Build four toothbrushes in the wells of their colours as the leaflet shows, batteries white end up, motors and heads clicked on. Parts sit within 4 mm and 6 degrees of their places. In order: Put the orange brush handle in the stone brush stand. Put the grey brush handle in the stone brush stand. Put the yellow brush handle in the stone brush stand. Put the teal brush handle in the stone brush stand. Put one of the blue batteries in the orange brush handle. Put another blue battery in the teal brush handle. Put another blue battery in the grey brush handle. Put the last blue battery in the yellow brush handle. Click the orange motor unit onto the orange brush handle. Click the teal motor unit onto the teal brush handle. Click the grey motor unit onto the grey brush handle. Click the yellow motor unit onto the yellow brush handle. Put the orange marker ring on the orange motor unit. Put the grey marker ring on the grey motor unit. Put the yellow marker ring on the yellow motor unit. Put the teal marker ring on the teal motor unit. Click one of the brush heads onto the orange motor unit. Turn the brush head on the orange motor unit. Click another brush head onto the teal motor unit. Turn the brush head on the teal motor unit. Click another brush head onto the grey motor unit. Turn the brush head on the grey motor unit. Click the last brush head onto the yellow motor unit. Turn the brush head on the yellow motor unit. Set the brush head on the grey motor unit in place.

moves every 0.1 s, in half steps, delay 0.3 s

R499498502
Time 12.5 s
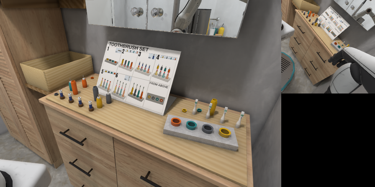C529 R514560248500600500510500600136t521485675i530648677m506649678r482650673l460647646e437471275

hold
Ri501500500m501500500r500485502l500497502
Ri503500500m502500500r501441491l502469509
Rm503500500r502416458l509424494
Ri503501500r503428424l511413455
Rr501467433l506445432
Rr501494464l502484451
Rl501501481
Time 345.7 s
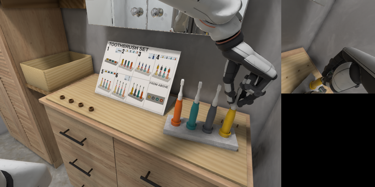C529 R581566364500600500600500491000t522556677i533576678m509580678r485561579l469559573e456480319

Rt499506498
Rt499503499m500497499
Rt500499500i500501500m500501500
hold
Rt500498500i500502500m500502500
Rt500498500i500503500m500503500
Rt500497500i500504500m500504500
Rt500494500i500507500m500505500r500500504l500500503
Rm500502500r500499506l501497507
Ri501504501r501495507l501498505
Rr500497508l501497507
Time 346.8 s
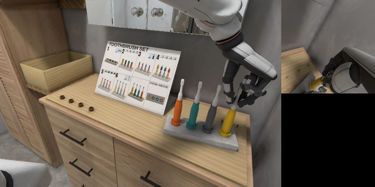C529 R581566364499600500600501492007t522553677i533579677m509583678r485561579l469559573e456480319

R498498499500490498500r500500505l501499506
R498498499500474498500r500501505
R497498497500462498500r500500503
R497496497502460500500
R499496496502470500500r500499502
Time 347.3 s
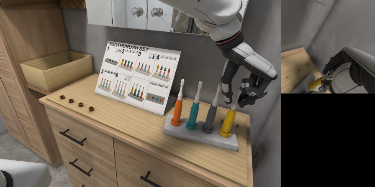C529 R581566364500600500600500495016t522548677i534585678m509585678r486558590l469556582e456480318

hold
hold
hold
Rt499494500i500506500m500505500l500500501
Rt499489500i500511500m500511500
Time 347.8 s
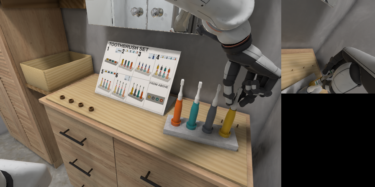C529 R581566364500600499598500522016t522548677i534585678m509585678r486557594l470556584e455479315

Rt500487500i500513500m500513500
hold
R498498500500498500500
hold
Rt500499500
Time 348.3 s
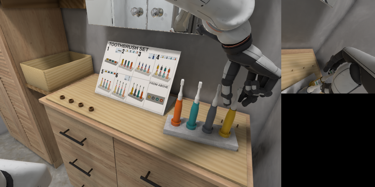C529 R581566364500600500598500521039t521537677i534596678m509597678r486557594l469556585e455479315

hold
R496488499
R496476499
R498460500
R498448500
R498436499
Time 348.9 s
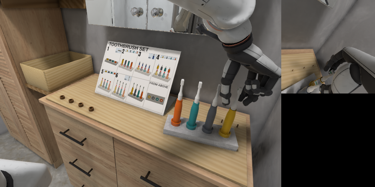C529 R581565364500600500598500522044t521534677i534599678m509599678r486557594l469556585e455479315

R498430499
R498440499500492500500
R496460499500476500500
R494476500500468500500
R490480500500466500500
